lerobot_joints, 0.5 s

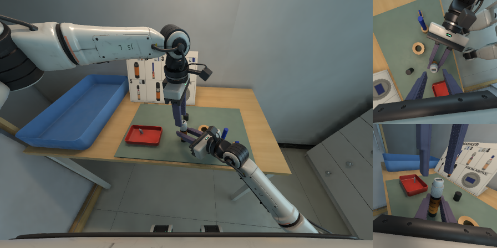R joints 7 19 -33 115 -151 41 -9, 496 20 830, 65 67 -37, 72 -70 0, 29. L joints 104 13 -101 81 -75 84 -38, 489 22 927, 0 -2 -100, -97 23 -1, 51. Torso joints 312. Base. Head 0 49. Camera 148 0 1279, 66 0 -75, 0 -100 0
{"right_j1.pos": 6.8, "right_j2.pos": 18.8, "right_j3.pos": -32.9, "right_j4.pos": 115.1, "right_j5.pos": -150.7, "right_j6.pos": 41.4, "right_j7.pos": -8.8, "right_grip.pos": 22, "left_j1.pos": 103.8, "left_j2.pos": 13.4, "left_j3.pos": -100.6, "left_j4.pos": 81.1, "left_j5.pos": -75.2, "left_j6.pos": 83.7, "left_j7.pos": -37.6, "left_grip.pos": 40, "t1.pos": 312.2, "forward.pos": 0.0, "left.pos": 0.0, "turn_left.pos": 0.0, "pan.pos": 0.0, "tilt.pos": 48.8}

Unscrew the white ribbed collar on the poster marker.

{"right_j1.pos": 6.8, "right_j2.pos": 18.9, "right_j3.pos": -33.0, "right_j4.pos": 114.8, "right_j5.pos": -150.7, "right_j6.pos": 41.5, "right_j7.pos": -8.9, "right_grip.pos": 0, "left_j1.pos": 99.6, "left_j2.pos": 10.6, "left_j3.pos": -103.0, "left_j4.pos": 79.3, "left_j5.pos": -78.3, "left_j6.pos": 80.8, "left_j7.pos": -38.3, "left_grip.pos": 34, "t1.pos": 312.1, "forward.pos": 0.0, "left.pos": 0.0, "turn_left.pos": 0.0, "pan.pos": 0.1, "tilt.pos": 48.8}
